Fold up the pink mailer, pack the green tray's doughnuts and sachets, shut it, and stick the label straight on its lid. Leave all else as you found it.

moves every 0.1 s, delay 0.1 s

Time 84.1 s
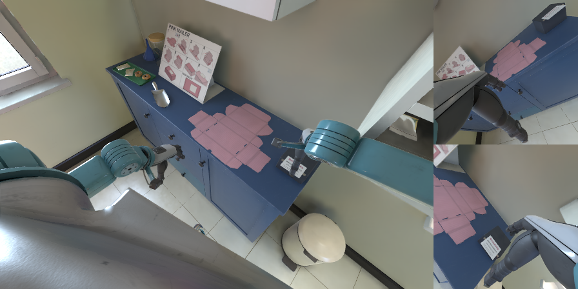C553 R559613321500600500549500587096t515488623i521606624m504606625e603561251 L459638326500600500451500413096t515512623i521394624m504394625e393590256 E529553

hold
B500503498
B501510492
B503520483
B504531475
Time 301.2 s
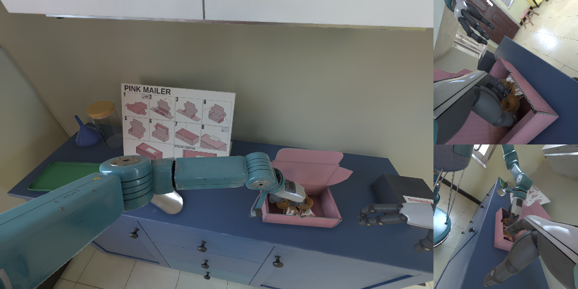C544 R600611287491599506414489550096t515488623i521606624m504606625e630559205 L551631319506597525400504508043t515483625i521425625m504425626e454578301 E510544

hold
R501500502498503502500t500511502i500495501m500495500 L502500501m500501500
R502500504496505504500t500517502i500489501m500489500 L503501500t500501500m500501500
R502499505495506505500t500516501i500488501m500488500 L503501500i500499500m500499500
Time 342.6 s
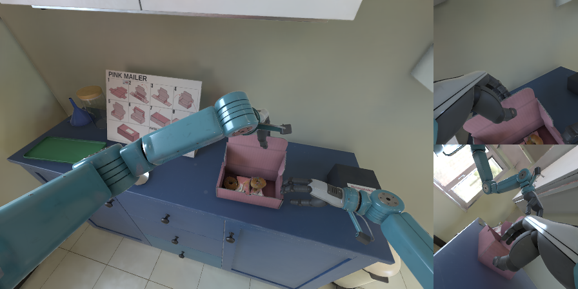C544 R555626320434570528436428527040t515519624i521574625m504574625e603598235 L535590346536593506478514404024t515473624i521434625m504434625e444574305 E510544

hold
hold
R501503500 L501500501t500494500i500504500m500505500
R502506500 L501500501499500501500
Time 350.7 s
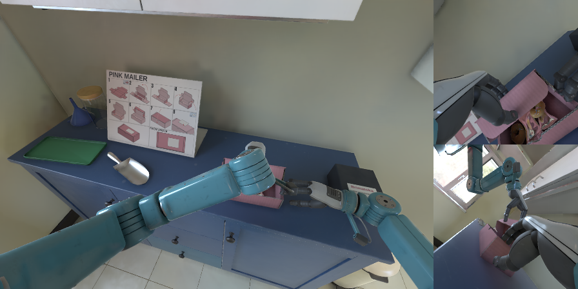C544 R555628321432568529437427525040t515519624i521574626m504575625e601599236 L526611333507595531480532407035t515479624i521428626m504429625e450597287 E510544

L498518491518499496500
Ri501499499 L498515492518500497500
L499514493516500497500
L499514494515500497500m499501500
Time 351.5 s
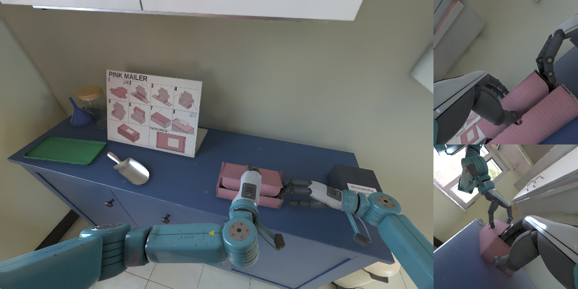C544 R555628321432568529437427525040t515519624i522574625m504575625e601599236 L525619328514577563484564425036t515479625i521428626m504428626e441605278 E510544

Ri499500500 Lt500498500
hold
Rm500485496
Ri500500501 Lt501498499m501501499
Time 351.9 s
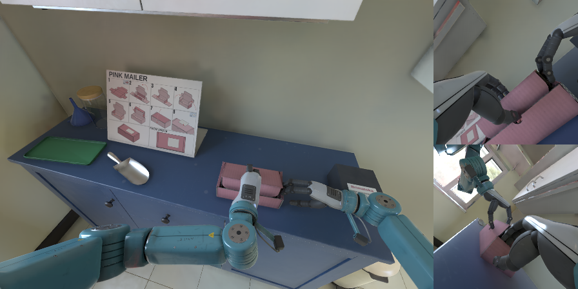C544 R555628321432568529437427525040t515519624i521574625m504574625e601599236 L525619328514577563484564425036t515479625i521428626m504428626e441605278 E510544

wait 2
Li501501500
Rm501485496 Lt500497500m500501500
hold
Li500501499
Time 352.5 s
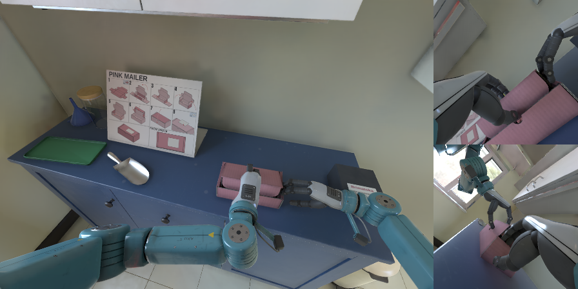C544 R555628321432568529437427525040t515519624i521575626m504574625e601599236 L525619328514577563484564425035t515478625i522428626m505428625e441605278 E510544

hold
Ri500499499 Li500502499m499502500
hold
Rt500502500i500498499m500492498 L500501501t501501499i499498500m500499500
Rt500504500i501500500m500498499 L499502497498500500500t501505499i499493500m500494499
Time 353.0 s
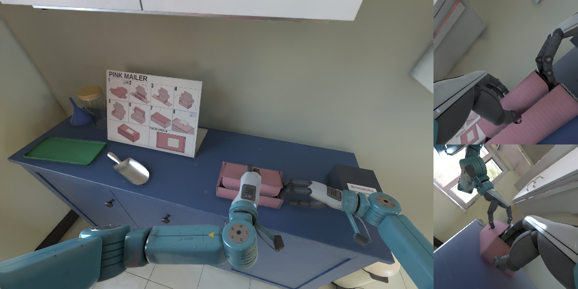C544 R555628321432568529437427525040t515520624i521574625m504575625e601599236 L525619328514577563484564425036t515479624i521428625m504428626e441605278 E510544

Rt500504500i500501500m500499500 L499504494496500501500t501506499i499492500m500493499
R500506499t500504500m500500501 L499505494493500502500t500506500i500496500e501500501
R500503499t500499500i500499500m500499500 L499505494490500502500m500498500e503499502
R501499499t500504499i500495499m500497499 L499506494488500502500e503499500
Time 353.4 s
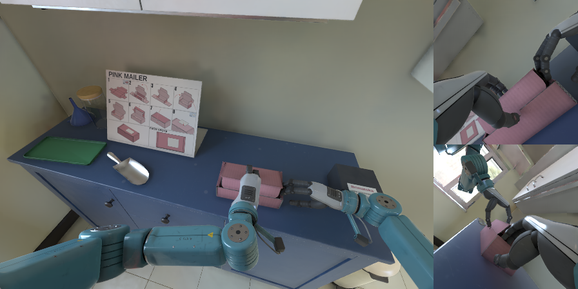C544 R556628320433569528436427526039t515523624i521577625m504578625e601599235 L524621324512584553482555418050t515485624i521420625m504419625e441605278 E510544

R503494498m500497499 L499507494488500502500t500500501
R505490497i500495500 L499508495490500502500
R508488495t500503500i500497500m500498500 L499508496492500502500i501502500m500502500
R510487491t500504500i500497500m500498500e513492490 L499508496494500502500i501502501
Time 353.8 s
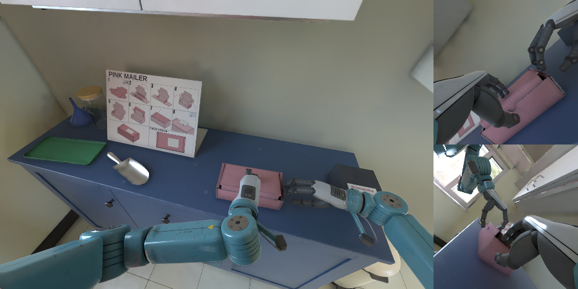C544 R558624319434570528436428527030t515528623i521571625m504575625e604598233 L524624322509591542481543412050t515485625i521421625m504419625e442605277 E510544

R511486488t500498501i500498500m500496500 L500508497495500501500i500502501m500503501
R513488487t500497501i500497501m500496501 L500508498496499501500
R514491487m500496501 L500507499497500501500i500502500m501504500
R509495491t500501500i500499500m500499500 L499505499498500500500i500500499
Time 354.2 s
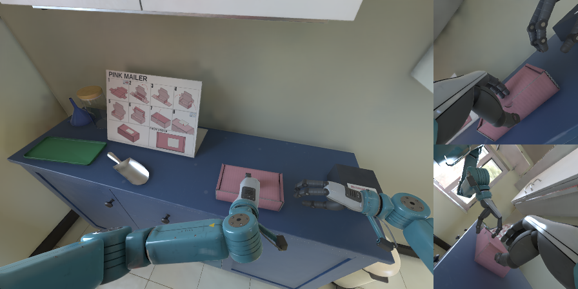C544 R563620314434570528436428527028t515526624i521569626m504571625e609594228 L524626321508592538481539410049t515485625i521422626m504419626e443605277 E510544

R503498497t501518495i500489497m500495498
Rt500499500i500499500m500498500 Lm500506500
Rt500495501i500502501 L500504500
R501501500 Lt500499500i500501501m500505500
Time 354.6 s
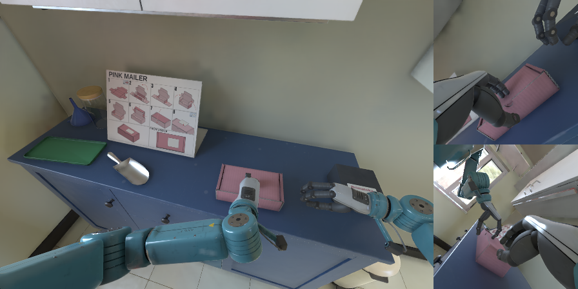C544 R564619313434570528436428527022t515530624i521565625m504568625e610594227 L523626321508592538481539410050t515485625i521422625m504419626e442605276 E510544

R511501496502508502500 L496494503497503501500t500493499i500506500m500508499
R524500490505520505500 L491480507495507503500t500488500i500512500m500513500
R532499485507526506500 L488473514493513504500t500489500i500513500m500513500e481484524
R534500484507528506500 L486478519490520506500t500490500i500510500m500512500
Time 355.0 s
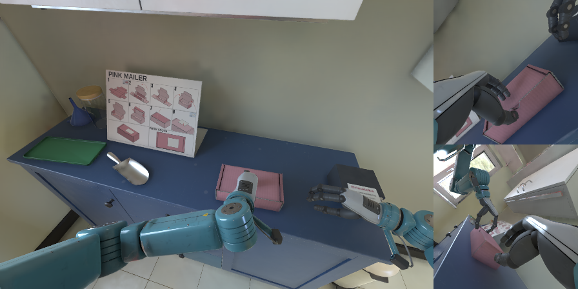C544 R575619309441562551450422537027t515526624i521567626m504568625e609596213 L520619325508595529466530411026t516474625i521434626m504432626e438602282 E510544

R533501486507528507500 L485484522488523507500t500496500m500506500
R533501486507528507500 L486485522487524507500t500496500m500504500
R533501486507528507500 L486485521487524507500t500496499i500504499m500502499
R533501486507529506500 L486486521487524506500t499500500i500501500m500501500
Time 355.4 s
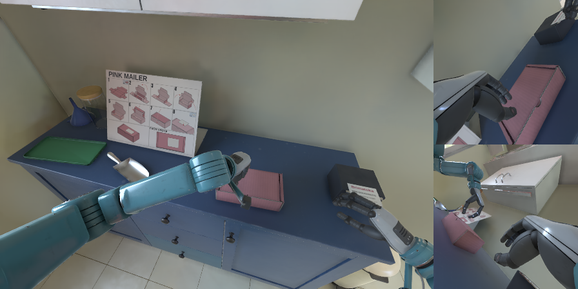C544 R588618305458552574473415544027t515526624i521567626m504568625e598601194 L514613332505599511438512422016t516469624i521438625m504438625e428590293 E510544

R532500486507529506500 L491490518491525504500t499499500i500499500
R531500487507528506500e444519487 L497495513496526502500i500499500
R532501487507528507500e439520499 L500499509499527501500t500499500
R531501488507528507500 L501501509499528500500
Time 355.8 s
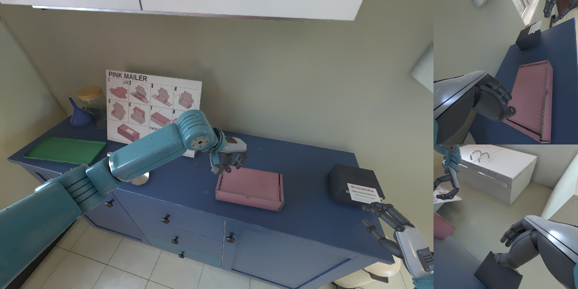C544 R603618299489541590499409541027t515526624i521567626m504568625e575609187 L512611338502600502413503450015t515468624i521438625m504438626e425582299 E510544

R521501492505520504500 L501501509500528500500
R509500497 L501500509500527500500
R502500500501502500500 L501500506500520500500
R500500500 L501500503
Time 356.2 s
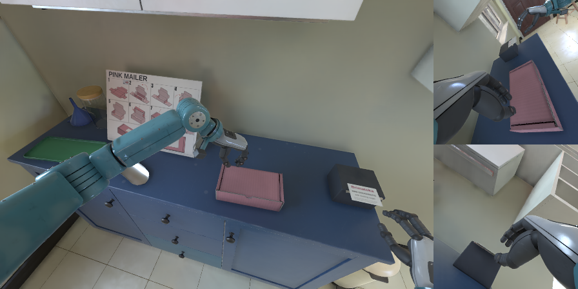C544 R609618297505537593510407536027t515526624i521567626m504568625e564611189 L512611342503600501401503486015t515468624i521439625m504438626e427577302 E510544

L500501500500502500500
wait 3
L500500500
R500499501 L500499499
hold
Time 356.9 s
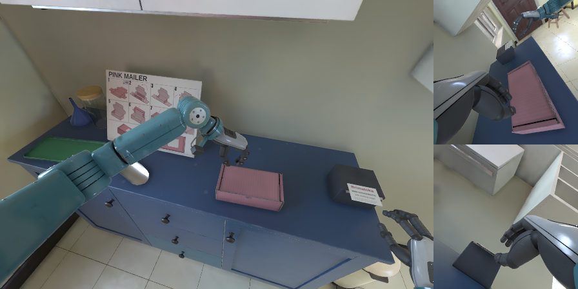C544 R609618297504537593510407536027t515526624i521567626m504568625e564611189 L512611342503600501401503486015t515468624i521439625m504438626e428577303 E510544

hold
hold
R503505511502500500500t500501500i500499500
R507509521503500500500t500508498i500494498m500497499
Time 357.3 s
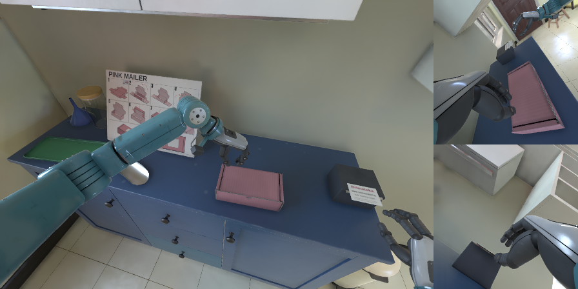C544 R610618299504536593510407535027t515526624i521567626m504568625e565612192 L512610341503600501401503486015t515468624i521439625m504438626e428577303 E510544

R508509525t500502500i500498500m500497500
R507506522501500499500t500508498i500495499m500497499
R505503519t501515495i499490497m500495498e510503517
R505502518t500498501i500501500m500500501
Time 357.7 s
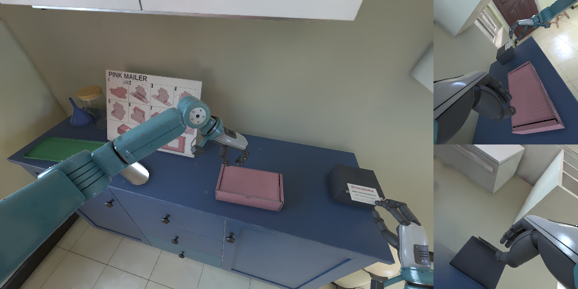C544 R613621309505533594509406533011t516536622i521560624m504564624e568614202 L512610341503600501401503486015t515468624i521439625m504438626e428577303 E510544

R503502511m500501501
R501501504
Ri500503501m500501500
hold
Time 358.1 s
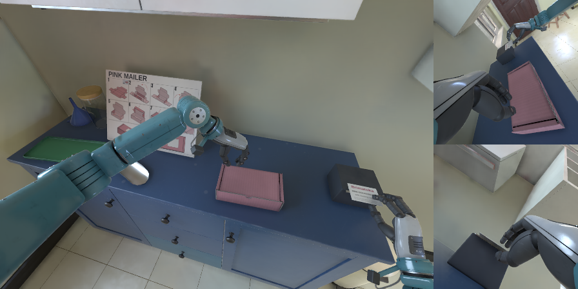C544 R613621312505533594509406533021t515529624i521565625m504565625e569615204 L512610341503600501401503486015t515468624i521439625m504438626e428577303 E510544

hold
hold
hold
R500500499
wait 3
Rt500506500i500495500m500495500
hold
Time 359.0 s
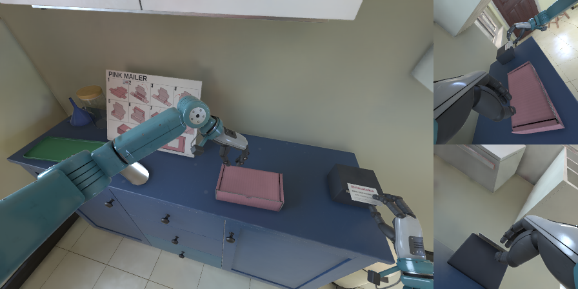C544 R613621311505533594509406533020t515530625i521565626m504564625e569615204 L512610341503600501401503486015t515468624i521439625m504438626e428577303 E510544

Rt500506500i500494500m500495500
Rt500505500i500494500m500495500
Rt500505500i500494500m500495500
Rt500505500i500494500m500495500
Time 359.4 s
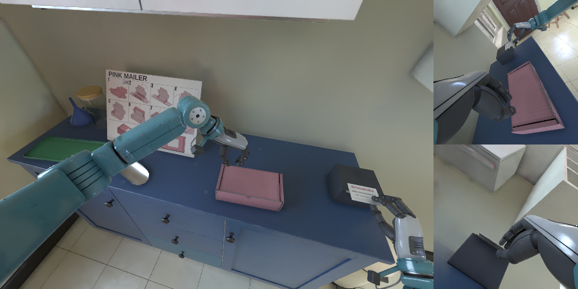C544 R613621311505533594509406533007t515536625i521558626m504558625e569615204 L512610341503600501401503486015t515468624i521439625m504438626e428577303 E510544

Rt500505500i500494500m500495500
Rt500505500m500495500
Rt501514494i499490495m500495497
Rt503529485i498481489m501491494
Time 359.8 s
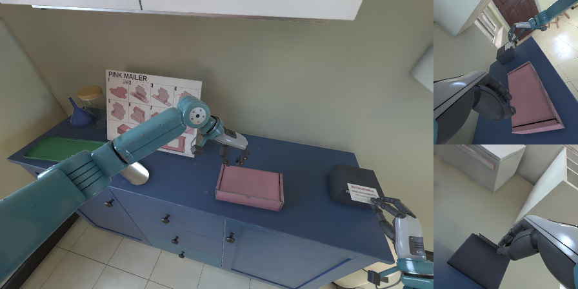C544 R613621311505533594509406533000t515540625i521553626m504554626e569615204 L512610341503600501401503486015t515468624i521439625m504438626e428577303 E510544

Rt506539476i498473484m501487491
Rt505536478
R500500499499500501500t505534479
R500499499497500501500
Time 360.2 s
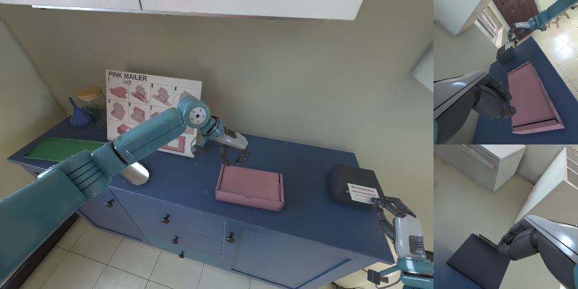C544 R613621312504534594509406533000t515544623i521553625m504553624e569615204 L512610341503600501401503486015t515468624i521439625m504438626e428577302 E510544

R500496500494500501500 L500500500
R500494501492500502500t505533480
R500491503491500503500
R500489505490500503500
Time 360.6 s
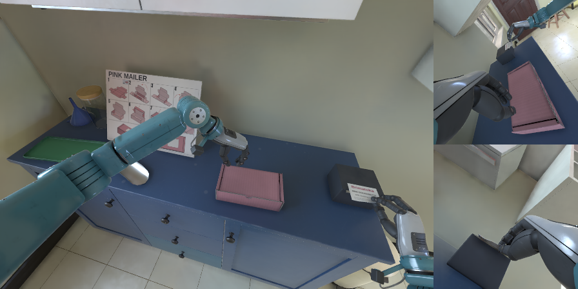C544 R613619312503543590512410543000t515545623i521553625m504553624e575612199 L512610341503600501401503486015t515468624i521439625m504438626e428577302 E510544

R499489507489500503500
R499490509490500503500
R497490509491500502500
R496490509493500502500
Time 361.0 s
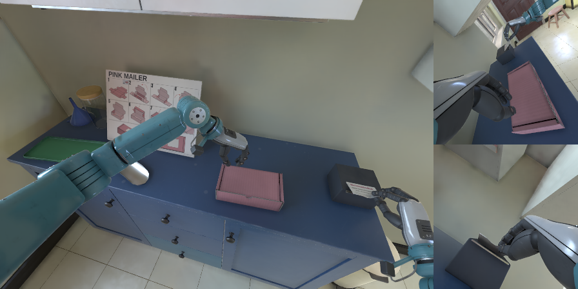C544 R613615315501556583515418555000t515545623i521553625m504553624e592604193 L512610341503600501401503486015t515468624i521439625m504438626e428577303 E510544

R497494507495500502500
R499497503497500501500
R500499501
R500500500
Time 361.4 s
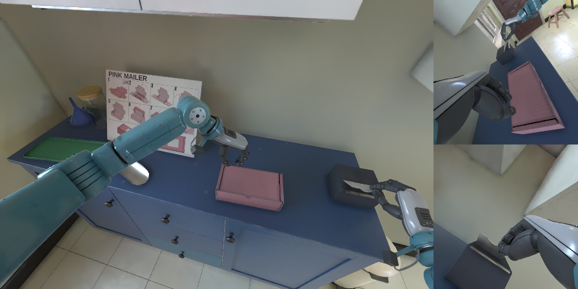C544 R612613317500560580517421560000t515545623i521553625m504553624e601599193 L512610341503600501401503486015t515468624i521439625m504438626e428577302 E510544

hold
R499497502
R496493506499500500500
R493489509
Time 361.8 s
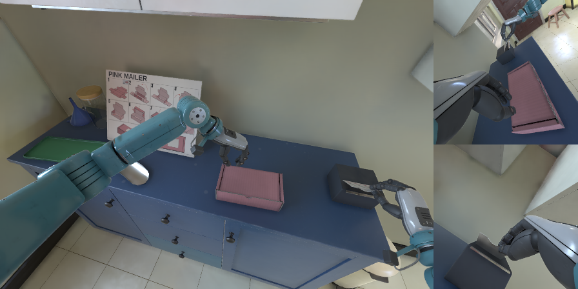C544 R611612318501561579517422560000t515545623i521553625m504553624e603597194 L512610341503600501401503486015t515468624i521439625m504438626e428577303 E510544

R491487510
R487485510
R482483510501500500500
R476484510502500500500e506497511
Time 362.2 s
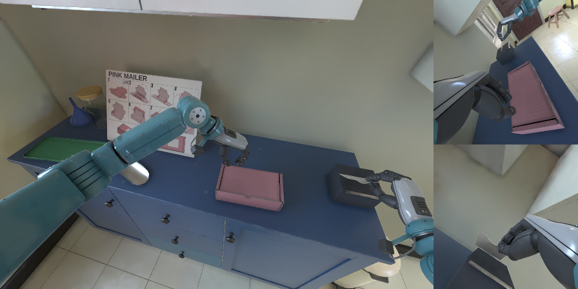C544 R606606323501561579517422560000t515545623i521553625m504553624e610593198 L512610341503600501401503486015t515468624i521439625m504438626e428577303 E510544

R469485509502499499500e500503512
R461489506503499499500
R453496501504498499500
R448501499505497499500
